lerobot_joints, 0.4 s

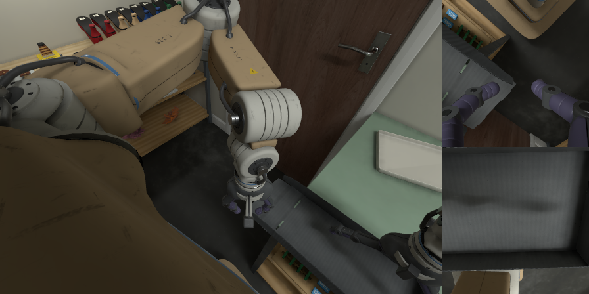R joints 98 4 -111 93 -70 6 -91, 369 -97 873, 0 -1 -100, 0 -100 1, 126, tips 0 -102 126, 0 101 129. L joints 97 22 -107 137 -75 -11 158, 255 170 883, 5 -5 -100, -71 71 -7, 36, tips 0 27 146, 0 -26 146. Torso joints 507. Base. Head 49 50. Camera 73 58 1372, 42 49 -77, 76 -65 0
{"right_j1.pos": 98.3, "right_j2.pos": 4.5, "right_j3.pos": -110.7, "right_j4.pos": 93.1, "right_j5.pos": -70.4, "right_j6.pos": 5.7, "right_j7.pos": -91.5, "right_grip.pos": 100, "right_thumb_x.pos": 0.0, "right_thumb_y.pos": -101.6, "right_thumb_z.pos": 126.3, "right_index_x.pos": 0.0, "right_index_y.pos": 101.4, "right_index_z.pos": 129.2, "left_j1.pos": 96.8, "left_j2.pos": 22.3, "left_j3.pos": -106.7, "left_j4.pos": 137.5, "left_j5.pos": -74.8, "left_j6.pos": -11.0, "left_j7.pos": 158.3, "left_grip.pos": 28, "left_thumb_x.pos": 0.0, "left_thumb_y.pos": 26.6, "left_thumb_z.pos": 146.2, "left_index_x.pos": 0.0, "left_index_y.pos": -25.8, "left_index_z.pos": 146.3, "t1.pos": 507.0, "forward.pos": 0.0, "left.pos": 0.0, "turn_left.pos": 0.0, "pan.pos": 49.4, "tilt.pos": 49.9}

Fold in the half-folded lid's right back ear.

{"right_j1.pos": 98.3, "right_j2.pos": 4.5, "right_j3.pos": -110.6, "right_j4.pos": 93.3, "right_j5.pos": -70.4, "right_j6.pos": 5.6, "right_j7.pos": -91.4, "right_grip.pos": 100, "right_thumb_x.pos": 0.0, "right_thumb_y.pos": -101.7, "right_thumb_z.pos": 126.2, "right_index_x.pos": 0.0, "right_index_y.pos": 102.4, "right_index_z.pos": 128.3, "left_j1.pos": 96.8, "left_j2.pos": 22.3, "left_j3.pos": -106.7, "left_j4.pos": 137.5, "left_j5.pos": -74.8, "left_j6.pos": -11.0, "left_j7.pos": 158.4, "left_grip.pos": 28, "left_thumb_x.pos": 0.0, "left_thumb_y.pos": 26.6, "left_thumb_z.pos": 146.2, "left_index_x.pos": 0.0, "left_index_y.pos": -25.8, "left_index_z.pos": 146.2, "t1.pos": 507.0, "forward.pos": 9.3, "left.pos": -7.7, "turn_left.pos": 2.5, "pan.pos": 49.4, "tilt.pos": 49.9}
